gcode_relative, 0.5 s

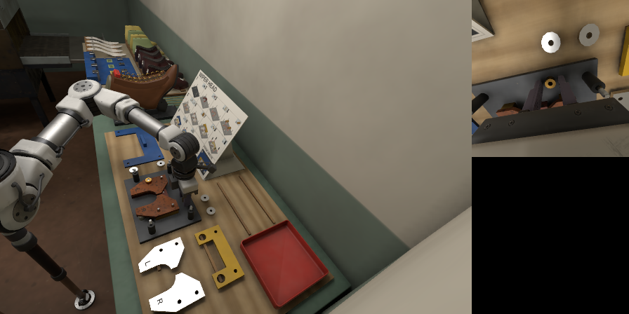R 645 21 39, 0 0 -100, 10 -99 0, 32. Base. Camera 533 -443 649, 39 65 -65, 91 -40 15

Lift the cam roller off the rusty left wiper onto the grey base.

G91 G1 X-27.1 Y26.1 Z65.3
